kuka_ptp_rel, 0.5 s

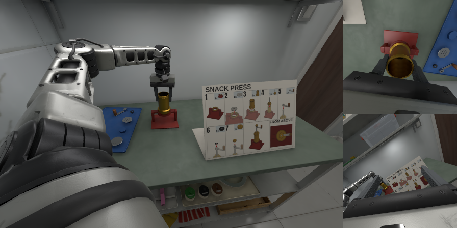R joints 55 44 -7 135 -106 68 40, 407 -124 1218, 68 73 -7, 68 -66 -31, 110. L joints -48 107 44 80 -78 86 -132, 422 514 929, 0 0 -100, -72 69 0, 58. Torso joints 343. Base. Head 50 36. Camera 97 67 1232, 52 62 -59, 76 -64 0

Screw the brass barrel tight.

R: PTP_REL {A1 0.05, A2 -0.03, A3 -0.09, A4 -0.04, A5 -0.05, A6 0.01, A7 0.01}
L: PTP_REL {A1 0.05, A2 0.05, A3 -0.18, A4 0.02, A5 0.09, A6 -0.11, A7 -5.04}
L: GRIP(72.7)
